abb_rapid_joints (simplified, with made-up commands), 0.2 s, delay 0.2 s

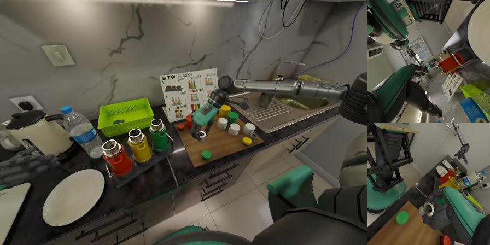R joints 107 71 -117 104 129 -67 -81, 392 -248 160, 0 -1 -100, -18 98 0, 25, tips 15 28 123, 24 68 125, 6 68 125, -10 42 56, -22 41 51. L joints 26 82 -39 95 -14 71 -4, 440 273 230, 69 -70 -20, 71 71 -1, 96, tips 15 12 123, 22 -105 124, 4 -106 125, -13 -107 121, -28 -105 102. Torso joints 348. Base. Head -23 40. Camera 94 -33 552, 68 -30 -67, -39 -92 1
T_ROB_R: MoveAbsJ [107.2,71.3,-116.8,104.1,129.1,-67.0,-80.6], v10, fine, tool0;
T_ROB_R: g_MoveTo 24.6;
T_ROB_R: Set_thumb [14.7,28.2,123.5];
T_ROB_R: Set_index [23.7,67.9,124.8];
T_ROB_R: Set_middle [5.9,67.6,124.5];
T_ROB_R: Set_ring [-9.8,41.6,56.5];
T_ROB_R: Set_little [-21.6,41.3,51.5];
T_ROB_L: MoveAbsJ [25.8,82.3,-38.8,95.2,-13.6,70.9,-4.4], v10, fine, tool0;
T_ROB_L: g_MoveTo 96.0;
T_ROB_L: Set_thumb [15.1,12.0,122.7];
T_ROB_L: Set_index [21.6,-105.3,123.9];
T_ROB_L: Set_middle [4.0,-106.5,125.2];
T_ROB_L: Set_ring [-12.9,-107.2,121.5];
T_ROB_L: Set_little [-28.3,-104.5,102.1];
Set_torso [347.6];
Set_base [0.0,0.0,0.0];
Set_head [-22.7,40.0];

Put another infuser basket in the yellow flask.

T_ROB_R: MoveAbsJ [108.4,58.8,-113.0,103.2,131.3,-62.8,-69.8], v300, fine, tool0;
T_ROB_R: g_MoveTo 9.6;
T_ROB_R: Set_thumb [15.1,36.8,121.6];
T_ROB_R: Set_index [22.5,63.4,123.9];
T_ROB_R: Set_middle [5.9,64.0,123.4];
T_ROB_R: Set_ring [-10.4,42.1,55.9];
T_ROB_R: Set_little [-21.4,41.7,51.0];
T_ROB_L: MoveAbsJ [25.7,82.2,-38.8,95.1,-13.6,70.9,-4.5], v10, fine, tool0;
T_ROB_L: Set_thumb [15.2,12.7,122.7];
T_ROB_L: Set_index [21.2,-105.6,124.0];
T_ROB_L: Set_middle [3.8,-106.4,125.3];
T_ROB_L: Set_little [-28.6,-104.7,102.4];
Set_torso [348.5];
Set_base [0.0,0.1,0.0];
